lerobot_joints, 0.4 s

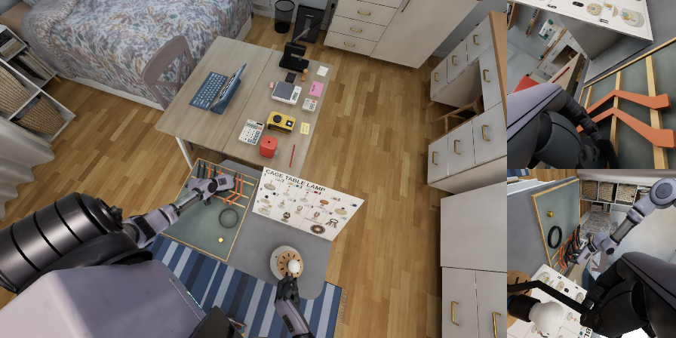R joints -51 8 136 69 -54 -149, 218 -124 275, 83 25 -50, -29 96 0, 0, tips 15 41 124, 21 55 125, 5 55 125, -12 43 56, -28 40 50. L joints -15 16 76 59 -23 -74, 340 351 24, 22 14 -96, -84 53 -12, 0, tips 11 -40 123, 21 -54 125, 5 -44 63, -12 -42 56, -28 -39 51. Torso joints 639. Base. Head 44 67. Camera 202 40 1008, 28 27 -92, 69 -72 0
{"right_j1.pos": -50.8, "right_j2.pos": 8.1, "right_j3.pos": 135.6, "right_j4.pos": 69.5, "right_j5.pos": -53.5, "right_j6.pos": -149.4, "right_grip.pos": 0, "right_thumb_x.pos": 14.8, "right_thumb_y.pos": 41.2, "right_thumb_z.pos": 124.2, "right_index_x.pos": 21.2, "right_index_y.pos": 55.4, "right_index_z.pos": 124.8, "right_middle_x.pos": 5.0, "right_middle_y.pos": 55.1, "right_middle_z.pos": 124.8, "right_ring_x.pos": -11.8, "right_ring_y.pos": 42.8, "right_ring_z.pos": 55.8, "right_little_x.pos": -27.7, "right_little_y.pos": 40.0, "right_little_z.pos": 50.4, "left_j1.pos": -14.9, "left_j2.pos": 15.9, "left_j3.pos": 75.6, "left_j4.pos": 59.3, "left_j5.pos": -23.0, "left_j6.pos": -73.8, "left_grip.pos": 0, "left_thumb_x.pos": 10.5, "left_thumb_y.pos": -40.4, "left_thumb_z.pos": 123.0, "left_index_x.pos": 21.0, "left_index_y.pos": -53.5, "left_index_z.pos": 124.9, "left_middle_x.pos": 5.0, "left_middle_y.pos": -44.4, "left_middle_z.pos": 63.0, "left_ring_x.pos": -11.7, "left_ring_y.pos": -42.1, "left_ring_z.pos": 55.9, "left_little_x.pos": -27.6, "left_little_y.pos": -39.4, "left_little_z.pos": 51.0, "t1.pos": 638.8, "forward.pos": 0.0, "left.pos": 0.0, "turn_left.pos": 0.0, "pan.pos": 44.0, "tilt.pos": 67.1}

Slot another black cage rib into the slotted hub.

{"right_j1.pos": -50.3, "right_j2.pos": 7.8, "right_j3.pos": 134.0, "right_j4.pos": 70.1, "right_j5.pos": -53.5, "right_j6.pos": -150.8, "right_grip.pos": 0, "right_thumb_x.pos": 19.4, "right_thumb_y.pos": 67.5, "right_thumb_z.pos": 112.1, "right_index_x.pos": 20.2, "right_index_y.pos": 40.7, "right_index_z.pos": 118.2, "right_middle_x.pos": 5.0, "right_middle_y.pos": 43.0, "right_middle_z.pos": 118.0, "right_ring_x.pos": -11.7, "right_ring_y.pos": 42.9, "right_ring_z.pos": 55.8, "right_little_x.pos": -27.5, "right_little_y.pos": 40.1, "right_little_z.pos": 50.4, "left_j1.pos": -14.9, "left_j2.pos": 16.0, "left_j3.pos": 75.6, "left_j4.pos": 59.3, "left_j5.pos": -23.0, "left_j6.pos": -73.8, "left_grip.pos": 0, "left_thumb_x.pos": 22.5, "left_thumb_y.pos": -66.2, "left_thumb_z.pos": 110.9, "left_index_x.pos": 19.2, "left_index_y.pos": -29.4, "left_index_z.pos": 110.9, "left_middle_x.pos": 5.0, "left_middle_y.pos": -44.7, "left_middle_z.pos": 62.8, "left_ring_x.pos": -11.6, "left_ring_y.pos": -42.3, "left_ring_z.pos": 55.7, "left_little_x.pos": -27.4, "left_little_y.pos": -39.6, "left_little_z.pos": 50.8, "t1.pos": 638.8, "forward.pos": -0.1, "left.pos": -0.1, "turn_left.pos": 0.0, "pan.pos": 44.0, "tilt.pos": 67.1}
